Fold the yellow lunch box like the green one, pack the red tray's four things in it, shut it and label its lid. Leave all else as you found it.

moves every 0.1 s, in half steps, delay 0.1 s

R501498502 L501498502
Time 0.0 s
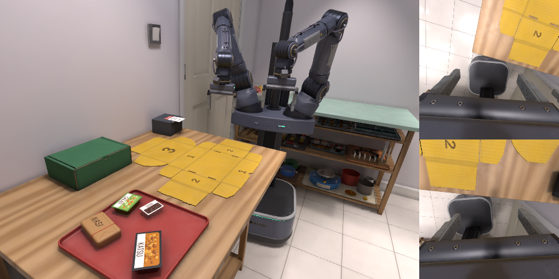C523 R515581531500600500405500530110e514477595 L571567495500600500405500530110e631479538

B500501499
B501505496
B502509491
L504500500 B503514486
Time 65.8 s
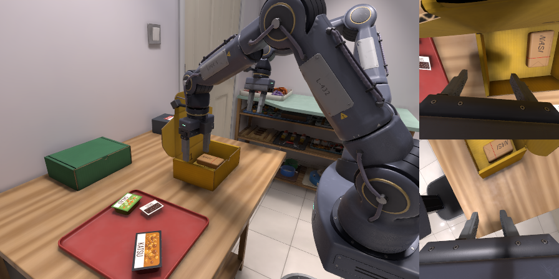C523 R544567482487596477434509574040e623484473 L488589417500600500567500574082e533491366

L464496397500518500500
L467498398500520500500
L469500398500522500500
L471502397500524500500
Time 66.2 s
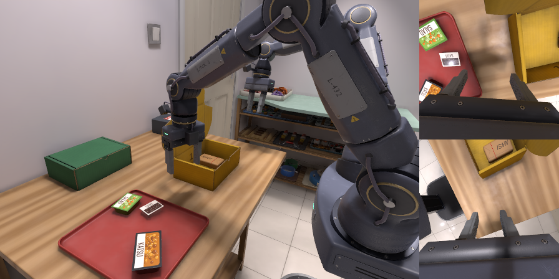C523 R544567482487596477434509574040e623484473 L481589396501600500577499563082e531489352

L473506396498526501500
L477508398498528501500
L478508397500528500500
L478508397500528500500
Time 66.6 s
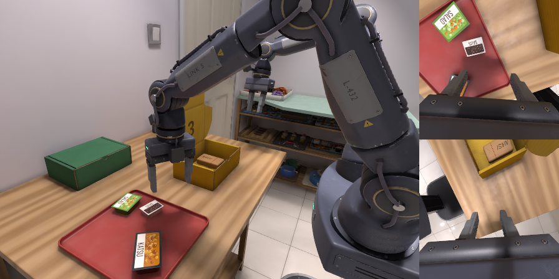C523 R544567482487596477434509574040e623484473 L475590374500600500588500547082e531488340

L480510395500530500500
L479512394500532500500
L479510398498530501500
L480508403498528501500
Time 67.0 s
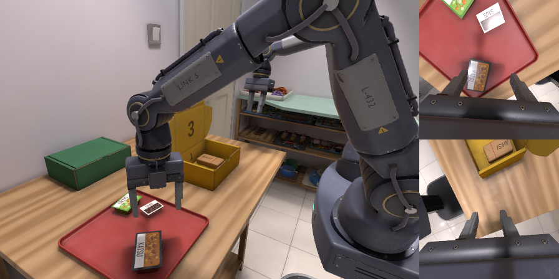C523 R544567482487596477434509574040e623484473 L470593352500600500597500526082e530489329

L490506440500518500500
L497502475
hold
hold
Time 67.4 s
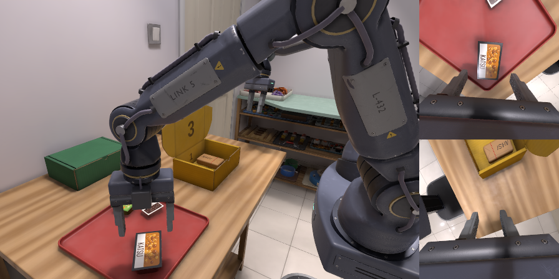C523 R544567482487596477434509574040e623484473 L468594344500600500598499518082e530490326

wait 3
L503500500
hold
L501498502
hold
L503498500
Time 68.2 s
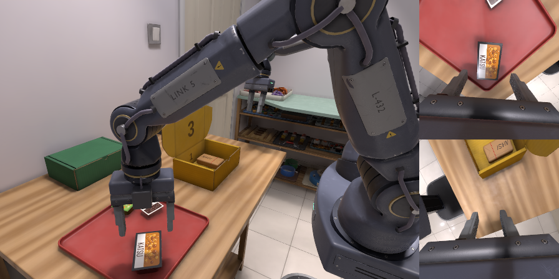C523 R544567482487596477434509574040e623484473 L469594345500600500598500518082e530490326

L501516502500500500497
L498548507
L497568510500498500500
L498562507500498500497
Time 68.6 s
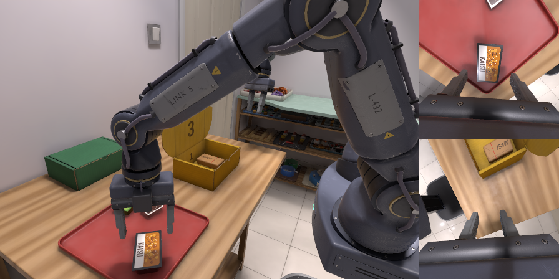C523 R544567482487596477434509574040e623484473 L468600346501600500598499519079e525493328

L500550503
L501544502501500502497
L503534500
L502516499
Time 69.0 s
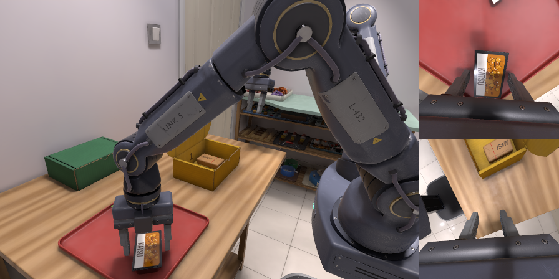C523 R544567482487596477434509574040e623484473 L468611346501600500598499519073e521498329

L502502499
hold
L503498500500500500497
hold
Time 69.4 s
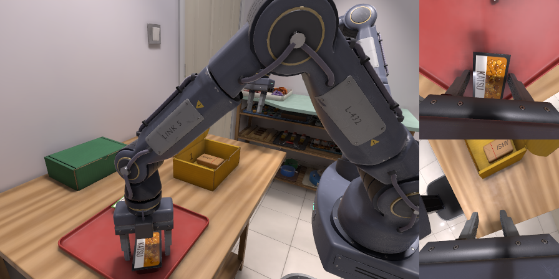C523 R544567482487596477434509574040e623484473 L468613346500600500598500519070e520498329

L500498500498500501497
hold
L502498499500500500497
hold
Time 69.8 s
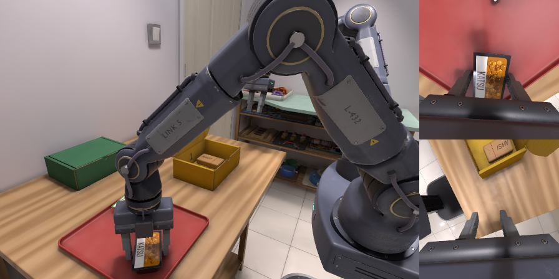C523 R544567482487596477434509574040e623484473 L468613347500600500598500519064e520498329

L502498499500500500497
hold
L503498500500500500497
hold
